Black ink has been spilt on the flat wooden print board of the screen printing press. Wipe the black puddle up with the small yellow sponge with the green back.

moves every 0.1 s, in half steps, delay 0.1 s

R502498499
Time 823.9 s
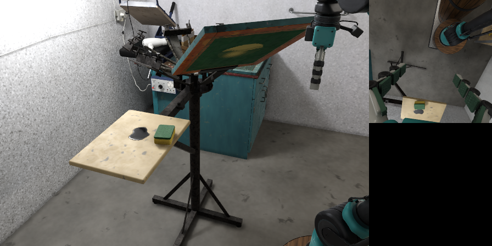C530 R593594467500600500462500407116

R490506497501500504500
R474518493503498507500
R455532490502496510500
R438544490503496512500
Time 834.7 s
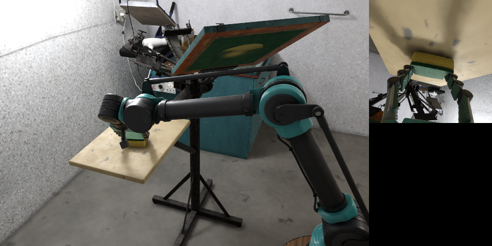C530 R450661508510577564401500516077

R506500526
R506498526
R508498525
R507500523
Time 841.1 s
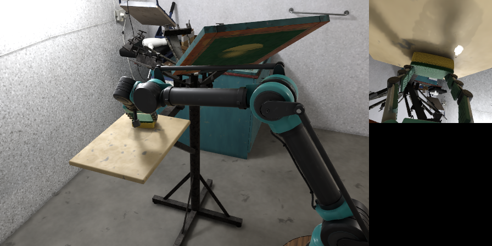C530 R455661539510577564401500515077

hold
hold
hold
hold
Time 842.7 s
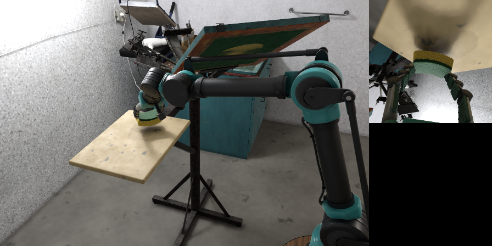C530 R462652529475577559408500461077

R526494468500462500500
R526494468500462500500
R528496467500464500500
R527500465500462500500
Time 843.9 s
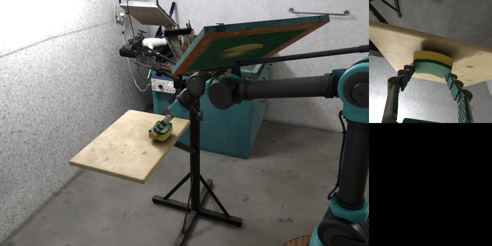C530 R475657513439576521467500406077

R503510492500472500500
R504508494500476500500
R504508494500486500500
R505508496
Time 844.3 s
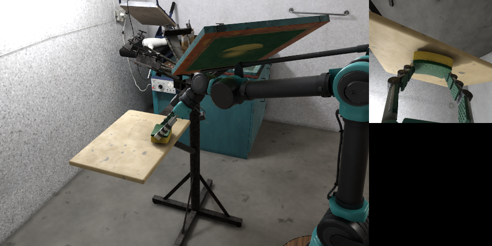C530 R475660512436576511484500401077

R503504497
hold
hold
R501498497499500498539
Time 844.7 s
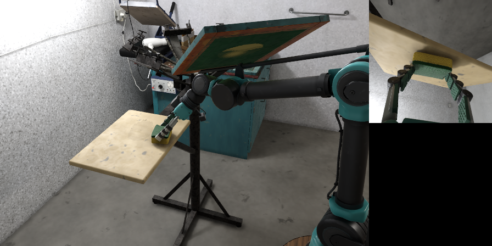C530 R476660512436576511484500401077

hold
hold
hold
hold
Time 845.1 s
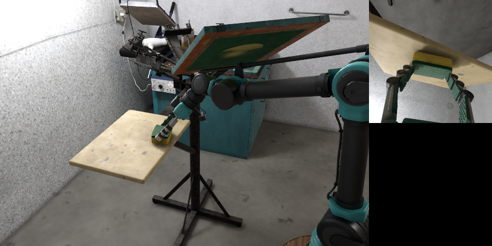C530 R476660511437577510484500401088

hold
hold
hold
R509486496
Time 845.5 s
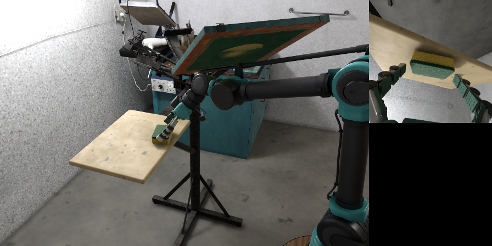C530 R476660511437577510484500401116

R526468494
R538450482
R540440467
R530444456
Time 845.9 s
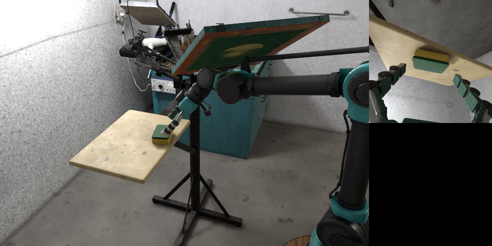C530 R483651508437577510484500401116

R512462450
R501478461
R501490480
hold
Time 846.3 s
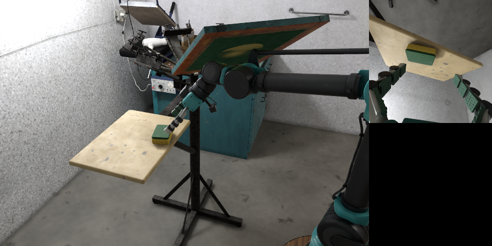C530 R484646500437577511484500401116

hold
hold
hold
hold
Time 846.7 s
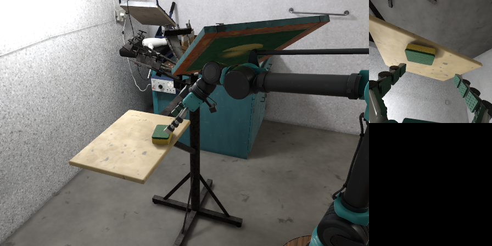C530 R484646500437577510484500401116

R499498496
hold
hold
hold
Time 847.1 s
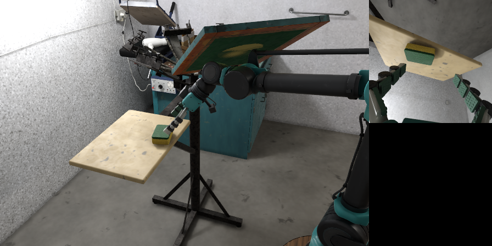C530 R484646500437577510484500401116

hold
hold
hold
hold
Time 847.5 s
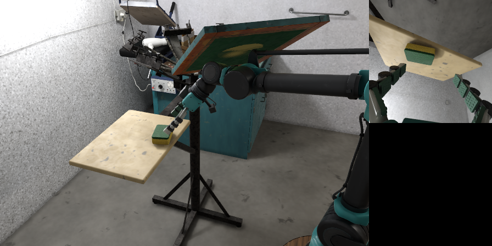C530 R484646500437577510484500401116

hold
hold
hold
hold
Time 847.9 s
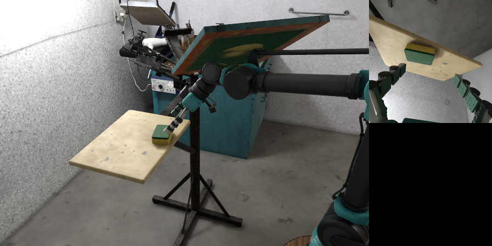C530 R484646500437577510484500401116

hold
hold
hold
hold
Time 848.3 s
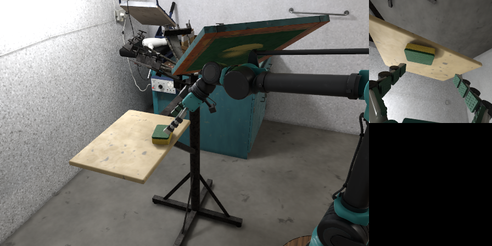C530 R484646500437577510484500401116

done
